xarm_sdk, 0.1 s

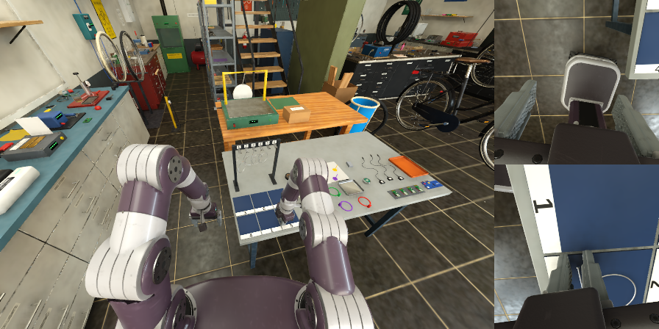R 459 -202 16, -2 1 -100, 95 30 -1, 16. L 381 162 171, 0 0 -100, 0 -100 0, 94. Base. Camera 26 -2 858, 72 -2 -69, -2 -100 0
right.set_servo_cartesian([459.1, -201.8, 15.7, -179.3, -0.7, 107.7])
right.set_gripper_position(147)
left.set_servo_cartesian([380.7, 162.3, 171.0, 179.9, 0.1, 0.0])
left.set_gripper_position(850)
base.move(0.0, 0.0, 0.0)

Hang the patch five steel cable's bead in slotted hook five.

right.set_servo_cartesian([458.9, -201.0, 10.5, -179.4, -0.7, 107.7])
left.set_servo_cartesian([380.3, 162.3, 171.2, 179.9, 0.1, 0.0])
base.move(-0.2, -0.2, 0.0)
